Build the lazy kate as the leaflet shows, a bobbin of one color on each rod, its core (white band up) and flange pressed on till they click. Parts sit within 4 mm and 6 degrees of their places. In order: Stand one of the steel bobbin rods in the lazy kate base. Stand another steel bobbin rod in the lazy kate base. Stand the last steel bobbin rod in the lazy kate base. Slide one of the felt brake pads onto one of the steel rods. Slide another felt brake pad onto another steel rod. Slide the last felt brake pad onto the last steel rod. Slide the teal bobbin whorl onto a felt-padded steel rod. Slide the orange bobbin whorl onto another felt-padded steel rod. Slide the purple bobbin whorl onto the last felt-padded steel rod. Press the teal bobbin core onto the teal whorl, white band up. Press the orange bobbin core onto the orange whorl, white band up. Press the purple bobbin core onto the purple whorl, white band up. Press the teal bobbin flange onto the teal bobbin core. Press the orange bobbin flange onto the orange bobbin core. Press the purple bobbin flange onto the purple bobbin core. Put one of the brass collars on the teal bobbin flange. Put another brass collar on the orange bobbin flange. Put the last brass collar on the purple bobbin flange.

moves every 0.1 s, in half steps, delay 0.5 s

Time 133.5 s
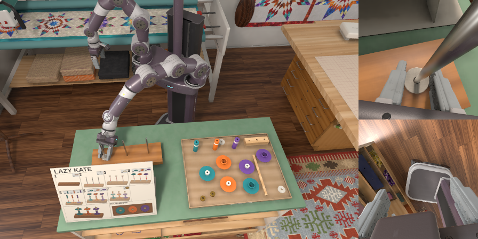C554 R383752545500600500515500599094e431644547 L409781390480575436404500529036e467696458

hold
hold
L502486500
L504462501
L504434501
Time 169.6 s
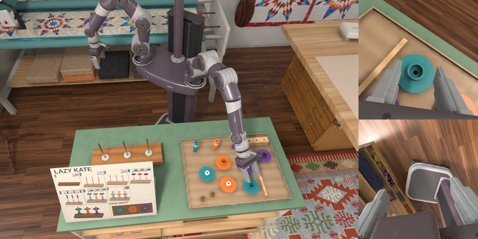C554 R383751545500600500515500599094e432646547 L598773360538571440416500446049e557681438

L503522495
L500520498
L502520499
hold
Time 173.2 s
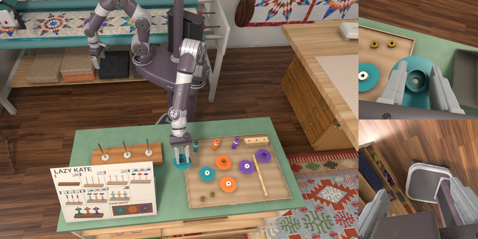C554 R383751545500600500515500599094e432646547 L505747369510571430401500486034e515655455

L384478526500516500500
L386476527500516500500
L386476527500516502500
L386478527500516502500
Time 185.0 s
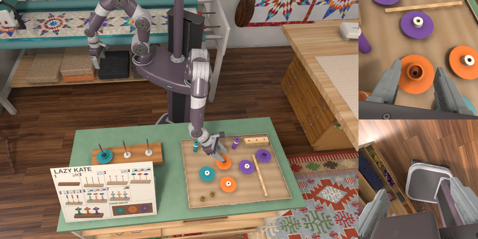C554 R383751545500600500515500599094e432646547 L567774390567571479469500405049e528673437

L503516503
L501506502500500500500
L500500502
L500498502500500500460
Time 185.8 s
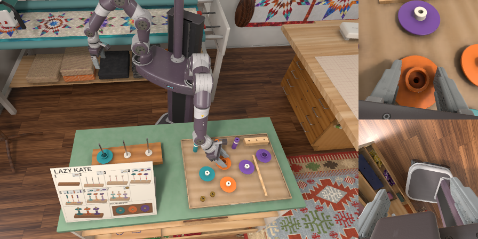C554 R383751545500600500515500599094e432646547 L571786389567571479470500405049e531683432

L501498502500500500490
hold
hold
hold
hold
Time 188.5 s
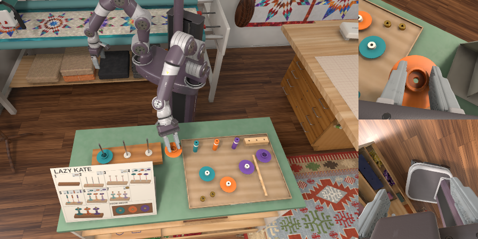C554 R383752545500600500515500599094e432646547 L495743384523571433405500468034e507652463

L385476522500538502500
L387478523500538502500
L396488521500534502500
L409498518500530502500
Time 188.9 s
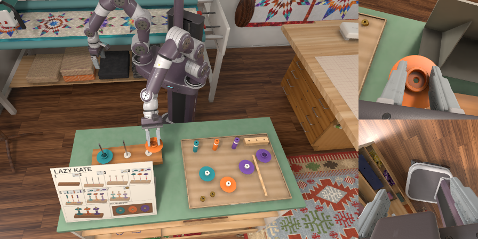C554 R383752545500600500515500599094e432646547 L472738387506571430400501493034e503651468

L435510512500522502500
L463516509500514502500
L486514507
L497502503
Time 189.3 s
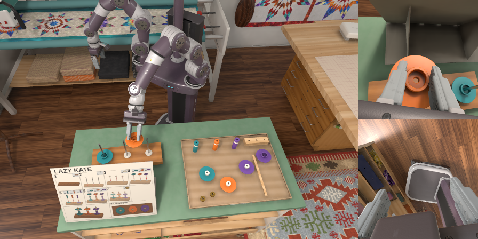C554 R383752545500600500515500599094e432646547 L448734392488571431402500518034e497652470

hold
hold
hold
hold
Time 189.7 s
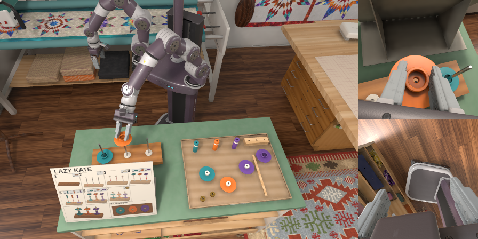C554 R383752545500600500515500599094e432646547 L439738393480571432404500528034e493655469

L504498501
hold
L504498499
hold
L504498501
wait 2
L503500503
L503502503
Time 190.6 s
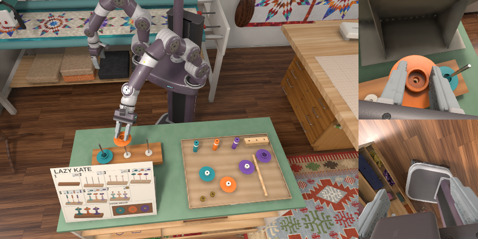C554 R383752545500600500515500599094e432646547 L439737393480571432404500529034e493655469

L503506503
L501508502
L501508502
L502508500
L504508501
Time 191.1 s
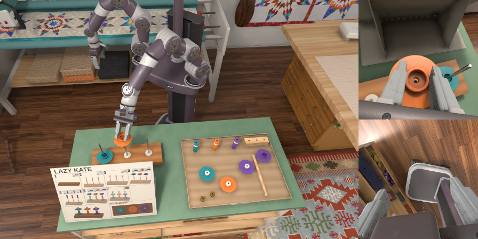C554 R383752545500600500515500599094e432646547 L439738393480571432404500529034e493655469

L504506501
hold
hold
hold
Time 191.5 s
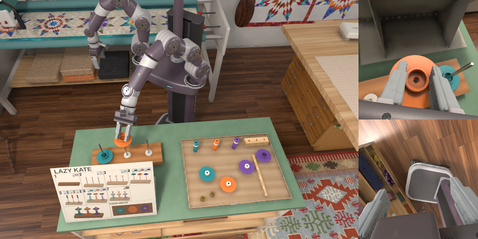C554 R383752545500600500515500599094e432646547 L439740394480571432404500529034e492656468

L502524500
L501550502
L500568502
L498576501
L498580501
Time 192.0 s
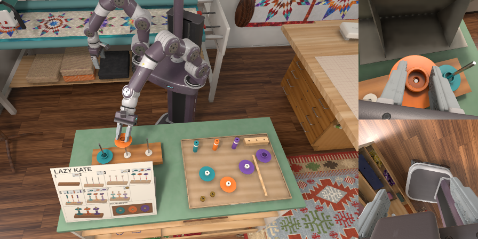C554 R383752545500600500515500599094e432646547 L439741394480571432404500529034e492657468

L500578502
L500570502
L501562502500500500500
Re500502500 L501546502e483530485
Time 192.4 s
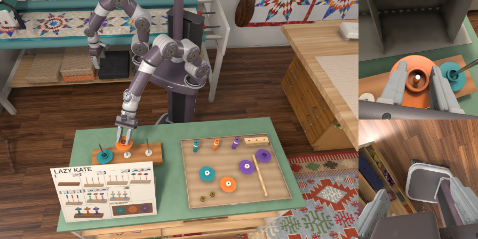C554 R383752545500600500515500599094e432646547 L438752394480571432404500528034e488664464

L501532502
L502522500
L502518500
hold
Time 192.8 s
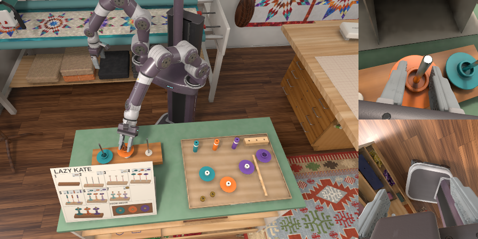C554 R383752545500600500515500599094e432646547 L438768394480571432404500528034e483675461

hold
L502502500
hold
L502498500
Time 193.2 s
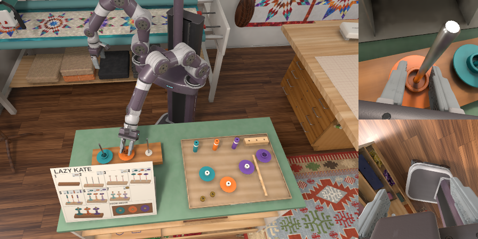C554 R383752545500600500515500599094e432646547 L437776394480571432404500528034e481679459

hold
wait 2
L502498500500500500515
hold
hold
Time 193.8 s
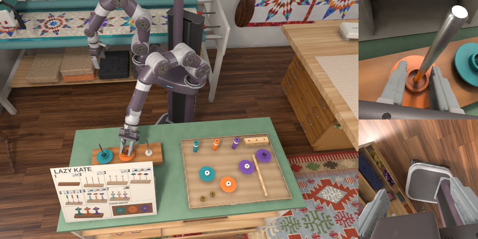C554 R383752545500600500515500599094e432646547 L437776394480571432404500529034e481679459

L502478500
L504454501
L504428501
L502410500
L502400500
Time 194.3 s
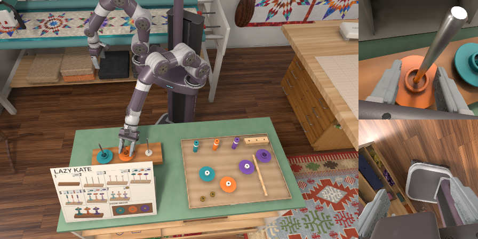C554 R383752545500600500515500599094e432646547 L437776394480571432404500529049e481679459

L502400500
L502400499500500500500
L502400500
L502404500
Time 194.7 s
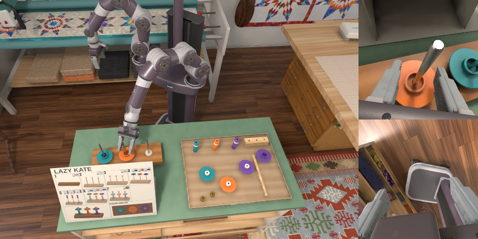C554 R383752545500600500515500599094e432646547 L437765394480571432404500529049e484669462

L504412501500500500500
L502428499
L502446499
L502470499
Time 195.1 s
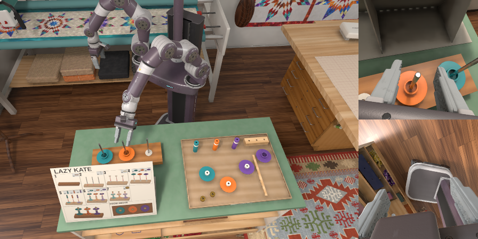C554 R383752545500600500515500599094e432646547 L437744394480571432404500529049e491657467

L502488500
hold
hold
L537506499500494500500
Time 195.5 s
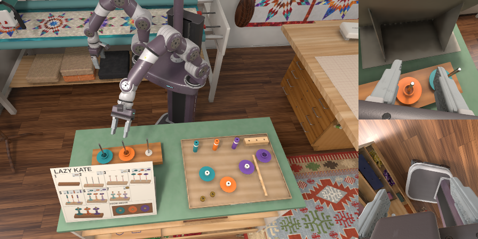C554 R383752545500600500515500599094e432646547 L437728394480571432404500529049e496651471

L573516498500486500500
L600522497500482500500
L612526498500478500500
L620528498500476500500
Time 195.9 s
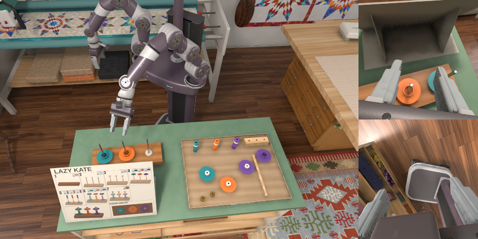C554 R383752545500600500515500599094e432646547 L437725393480571432404500529049e496651471

L622528498500476500500
L622528500500476500500
L620530500502476499500
L620530500502476499500
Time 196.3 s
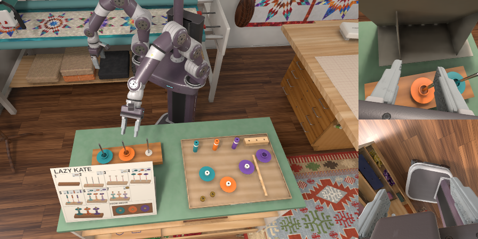C554 R383752545500600500515500599094e432646547 L456730393488571430401500517049e503648472

L622530500500476498500
L621530502500474500500
L621528502500474500500
L621528504500476498500
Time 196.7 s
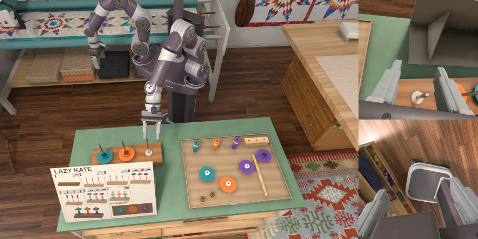C554 R383752545500600500515500599094e432646547 L480736392499571429400499501049e511646473

L620530506500476498500
L620530506500474498500e529512485
L620530506500474498500e532510479
L620530506500476498500
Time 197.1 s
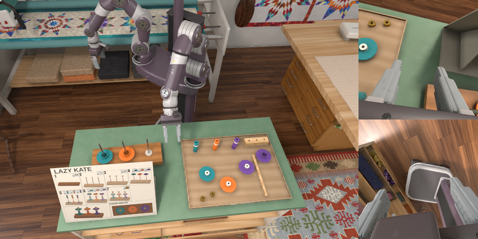C554 R383752545500600500515500599094e432646547 L505742392511571430401499483049e518648473

L620530506499476498500
L620528506499474498500
L621528510500474500500
L621528510500474500500
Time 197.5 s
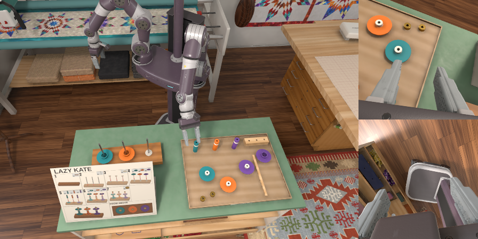C554 R383752545500600500515500599094e432646547 L530748393523571434406500467049e525650470

L619530510500474498500
L619530512500476498500
L619530512500476498500
L619528512499474498500
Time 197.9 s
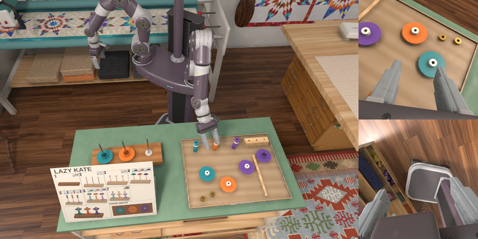C554 R383751545500600500515500599094e432646547 L555755395534571438413499451049e533654466

L618528514499474498500
L618528516500474498500
L616528515500476498500
L612526514500476498500
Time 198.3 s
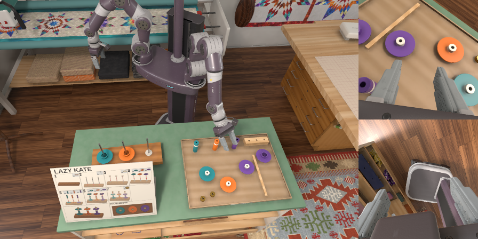C554 R383751545500600500515500599094e432646547 L580761397544571445422500437049e543660462

L604524514499478498500
L584518511499482498500
L562514510500486500500
L531506506500492500500
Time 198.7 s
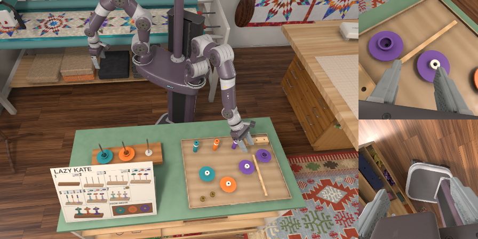C554 R383751545500600500515500599094e432646547 L605768400553571454435500424049e555667458

L510500502
hold
hold
hold
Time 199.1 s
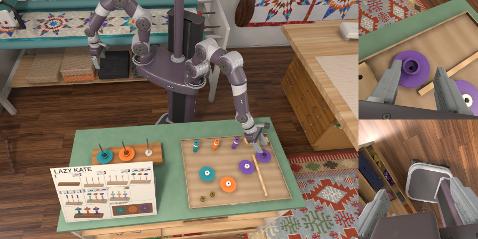C554 R383751545500600500515500599094e432646547 L623773402558571461445500417049e565674455

hold
L498500501
L496500501
hold
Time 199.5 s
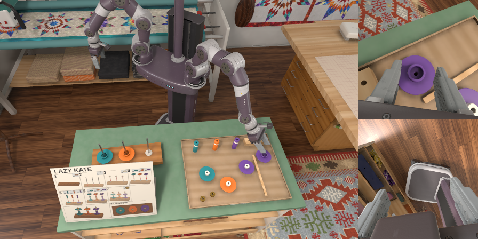C554 R383751545500600500515500599094e432646547 L624773402559571462446500416049e566674455

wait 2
L510514494
L518530488
L518536486
L515532489
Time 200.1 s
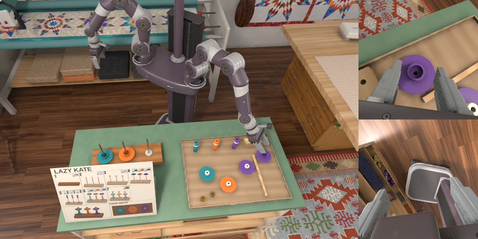C554 R383751545500600500515500599094e432646547 L624773402559571462446500416049e565674455

L510528494
L505524497
L502522499
L500520498
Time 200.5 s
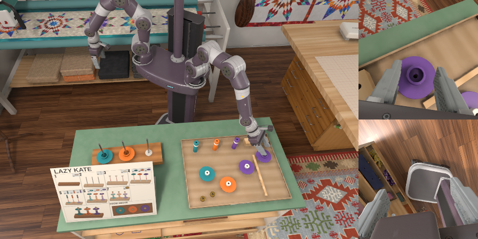C554 R383751545500600500515500599094e432646547 L626778400559571462446500416049e568679452

L500512500
hold
hold
L500496500500500498460
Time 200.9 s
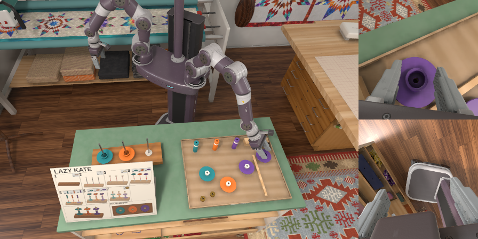C554 R383751545500600500515500599094e432646547 L628784399559571462446500416049e570685450

L500498500500500500460
L498498501500500500460
hold
hold
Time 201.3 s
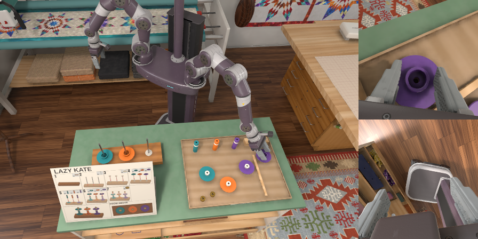C554 R383751545500600500515500599094e432646547 L628786399559571462446500416049e570686450

hold
L496468499
L490436499500502500500
L469416498500508500500
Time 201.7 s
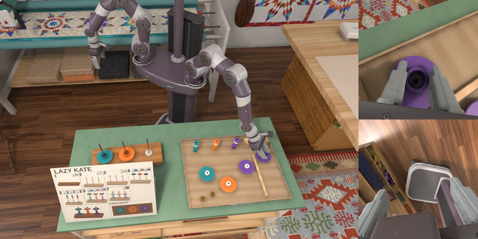C554 R383751545500600500515500599094e432646547 L628786399559571462446500416034e570686450

L447412497500512500500
L425418493500518500500
L410432489500522500500
L400446487500524502500
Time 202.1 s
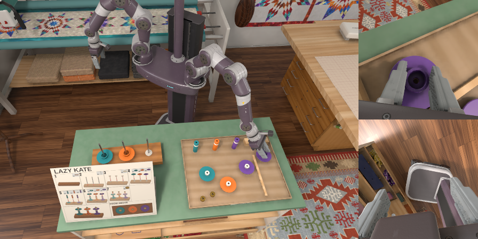C554 R383751545500600500515500599094e432646547 L627778398559571461445500417034e569681451

L394454487500526502500
Re500502500 L391464489500526500500e448460524
L389468488500528500500
L388472488500528502500
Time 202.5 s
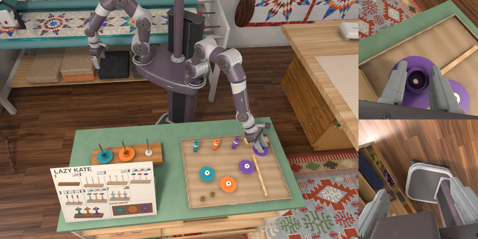C554 R383751545500600500515500599094e432646547 L613764397555570455436500423034e558667458

L385474489501528502500
L385474489501528502500
L385474491500528502500
L386474494500528502500
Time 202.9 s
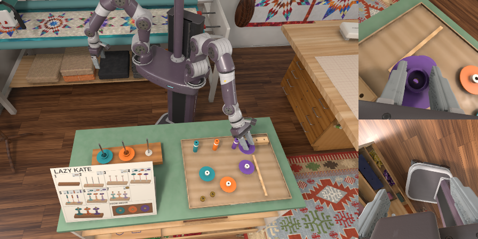C554 R383751545500600500515500599094e433646547 L591755394546570445423501437034e547659463

L386474495500528502500
L385474497500528502500
L385474499500528500500
L384472501500528500500
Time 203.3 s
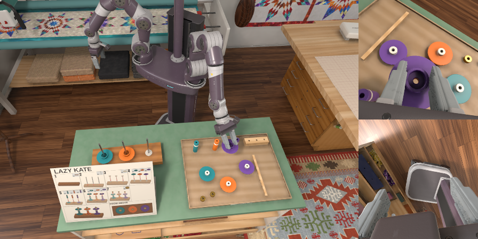C554 R383751545500600500515500599094e433646547 L567750392534571438412500452034e538654468

L384472501500528502500
L384474503500528502500
L385474506500528502500
L385474508501526502500
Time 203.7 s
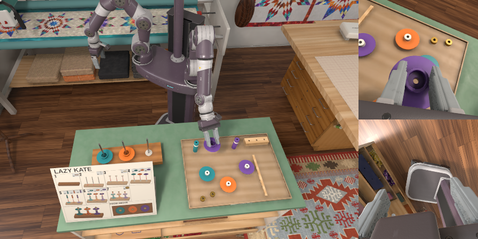C554 R383751545500600500515500599094e433646547 L543745392522571433405501470034e531650473

L385474508501526502500
L385476508500528502500
L384476510500528502500
L384478510500528502500
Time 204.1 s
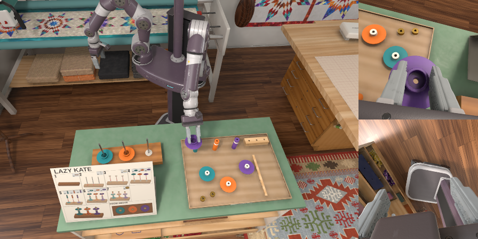C554 R383751545500600500515500599094e433646547 L516740393507571430400501491034e525646476

L384484511500528502500
L390490509500526502500
L405498509500522502500
L432510507500516502500
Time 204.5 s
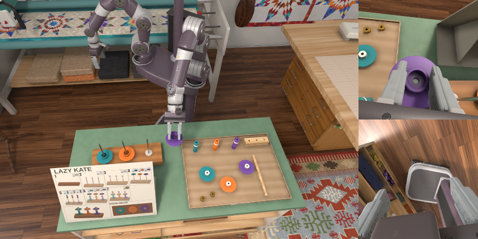C554 R383752545500600500515500599094e433646547 L495736394496571430400501507034e519644477

L459516506500510502500
L481512503500506502500
hold
hold
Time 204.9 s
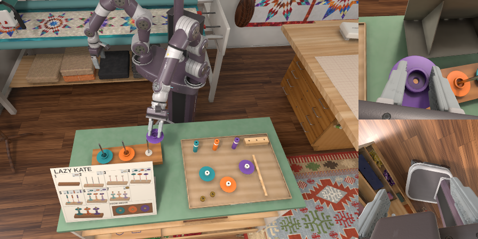C554 R383752545500600500515500599094e433646547 L473735396484571432403501524034e512645475

hold
hold
hold
L504498501
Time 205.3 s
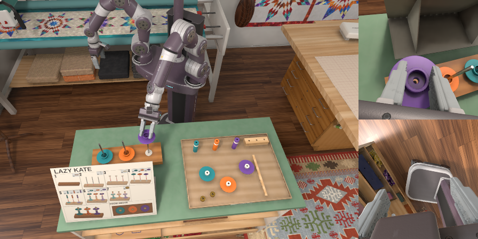C554 R383752545500600500515500599094e433646547 L467737397480571432404500529034e509647474

hold
L504498501
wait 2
L502504500
L504508501
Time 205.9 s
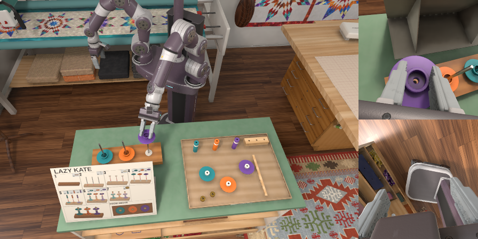C554 R383752545500600500515500599094e432646547 L467737397480571432404500529034e510647474

L504508501
L501508502
L501508502
L502508500
L502504500
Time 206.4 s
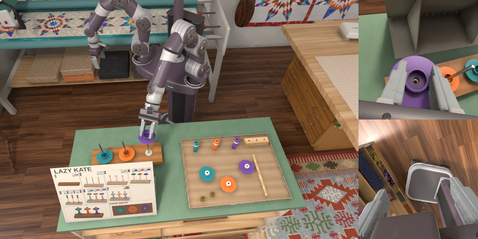C554 R383752545500600500515500599094e433646547 L467738397480571432404500529034e509647473

hold
hold
L501524502
L500552502
